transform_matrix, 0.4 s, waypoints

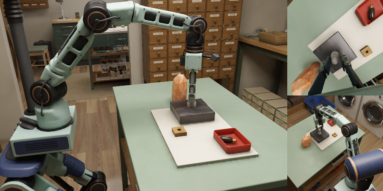R 594 -78 103, 0 1 -100, -38 -92 -1, 32. Base. Camera 251 -984 499, 15 91 -38, 99 -17 -3
matrix: 0.925 -0.380 -0.001 0.594 -0.380 -0.925 0.012 -0.078 -0.005 -0.011 -1.000 0.103; gripper: 0.032
base: 0.000 0.000 0.000

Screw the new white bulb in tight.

matrix: 0.999 -0.050 -0.001 0.595 -0.050 -0.999 0.008 -0.078 -0.002 -0.008 -1.000 0.103; gripper: 0.013
base: 0.001 -0.001 0.000
